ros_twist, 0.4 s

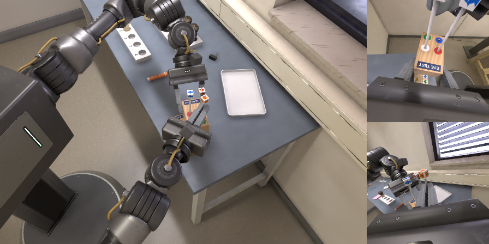R 506 321 311, 5 100 -5, 100 -5 0, 4. L 453 374 224, 45 -61 -65, -80 -60 -1, 60. Camera 638 -81 892, -23 49 -84, 91 42 0

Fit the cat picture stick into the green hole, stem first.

right_twist: {linear: {x: 0.001, y: 0.001, z: -0.023}, angular: {x: 0.00, y: 0.00, z: 0.00}}
right_gripper: {position: 0.000}
left_twist: {linear: {x: 0.000, y: 0.000, z: 0.000}, angular: {x: 0.00, y: 0.00, z: 0.00}}
left_gripper: {position: 0.050}
